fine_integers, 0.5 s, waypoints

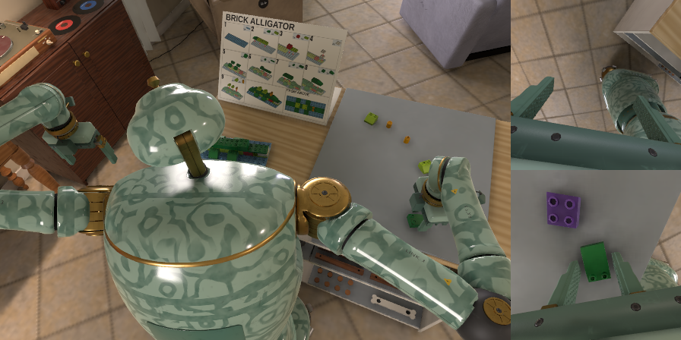R 237 -511 33, 1 -1 -100, -100 -6 -1, 44. L 335 353 197, 0 0 -100, 0 -100 0, 110. Base. Camera -162 -183 857, 56 11 -82, 5 -99 -11
23700,-51073,3265,22836,-21561,144,4437,33475,35339,19657,-31415,-15,6,11000,0,0,0

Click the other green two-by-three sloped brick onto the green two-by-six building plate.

23675,-51144,2860,22842,-21555,167,437,33494,35369,19637,-31416,-15,-2,11000,5,-2,-1
